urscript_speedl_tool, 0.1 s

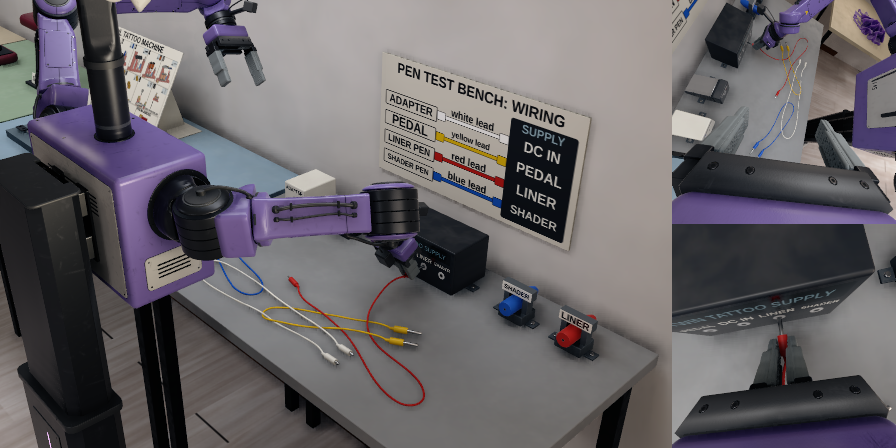R 163 972 1518, 37 86 34, 67 0 -74, 13. L -207 617 1747, 36 74 -57, -65 -24 -72, 94. Base. Camera 1023, 0 49 87, 100 0 0

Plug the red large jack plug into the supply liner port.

speedl(in_tool([0.019, 0.000, 0.010, 0.00, 0.00, 0.00]), a=5) # right
rq_move(254) # right
speedl(in_tool([0.000, 0.000, 0.000, 0.00, 0.00, 0.00]), a=5) # left
rq_move(0) # left
set_base([0.000, 0.000, 0.00])
